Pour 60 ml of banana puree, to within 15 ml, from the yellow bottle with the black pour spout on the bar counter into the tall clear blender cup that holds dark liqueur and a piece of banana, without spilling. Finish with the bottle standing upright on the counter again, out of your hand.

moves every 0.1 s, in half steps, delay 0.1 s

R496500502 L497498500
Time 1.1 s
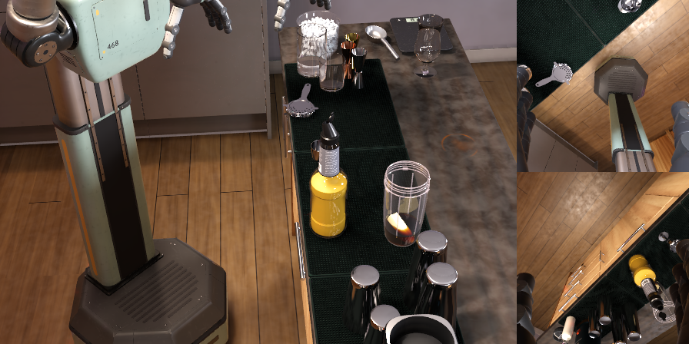C540 R459704610500600500568500573126t500425645i523574647m500574647r477574647e390650642 L516724666500600501431500427126t500576645i523426647m500426647r477426647e485656735

R498510499504504498500
R501524496508510496500
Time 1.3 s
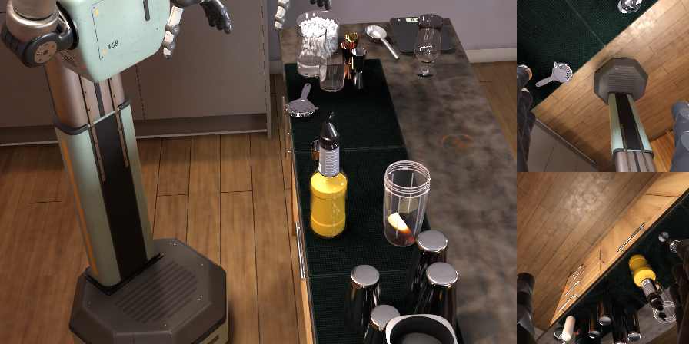C540 R459704610500600500569500573126t500425645i523574647m500574647r477574647e390650642 L516724666500600501431500427126t500576645i523426647m500426647r477426647e485656735

R503542492515516494500e470516407
R506560489522520491500e457530380
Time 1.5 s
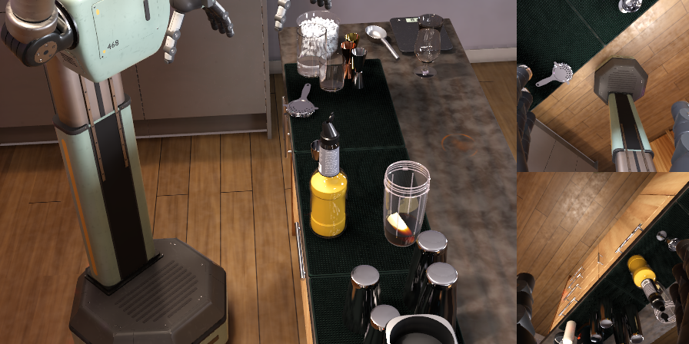C540 R460707610502600504572496569126t500425645i523574647m500574647r477574647e388651636 L516724667499600501431500427126t500576645i523426647m500426647r477426647e485656735

R508566489524524488500e458550369
R510566490525526486500e462564374
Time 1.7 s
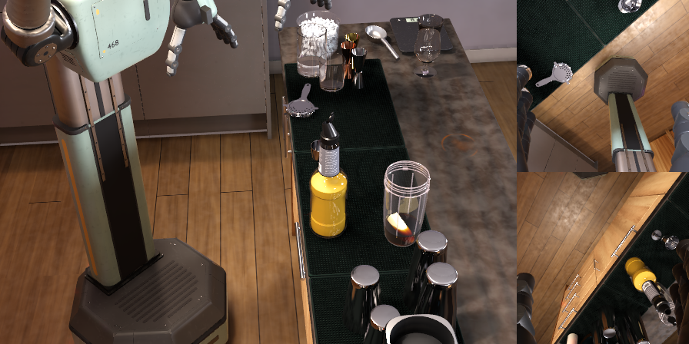C540 R461714609506599512577487562126t500425645i523574647m500574647r477574647e383653624 L516724667499600501431500427126t500576645i523426647m500426647r477426647e485656735

R512566491525526486500 L496498502
R512564494525526486500
